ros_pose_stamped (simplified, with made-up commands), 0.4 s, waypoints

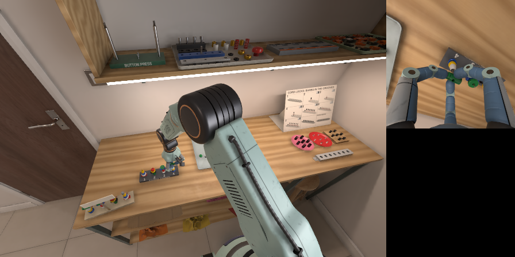R 472 238 78, 0 0 -100, -4 100 0, 14, tips 0 -15 131, 14 7 131, -13 7 131. Base. Camera 48 197 774, 70 -11 -71, -16 -99 0
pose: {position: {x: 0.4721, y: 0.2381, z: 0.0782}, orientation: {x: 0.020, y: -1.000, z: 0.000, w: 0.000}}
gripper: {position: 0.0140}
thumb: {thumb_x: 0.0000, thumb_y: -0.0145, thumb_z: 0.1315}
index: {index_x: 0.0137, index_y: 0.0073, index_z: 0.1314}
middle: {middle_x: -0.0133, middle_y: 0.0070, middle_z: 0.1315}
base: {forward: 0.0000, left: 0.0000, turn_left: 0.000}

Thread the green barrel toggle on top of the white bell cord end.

pose: {position: {x: 0.4719, y: 0.2378, z: 0.0727}, orientation: {x: 0.020, y: -1.000, z: 0.000, w: 0.000}}
gripper: {position: 0.0000}
thumb: {thumb_x: 0.0000, thumb_y: -0.0118, thumb_z: 0.1302}
index: {index_x: 0.0068, index_y: 0.0052, index_z: 0.1274}
middle: {middle_x: -0.0073, middle_y: 0.0048, middle_z: 0.1277}
base: {forward: 0.0000, left: -0.0001, turn_left: 0.000}
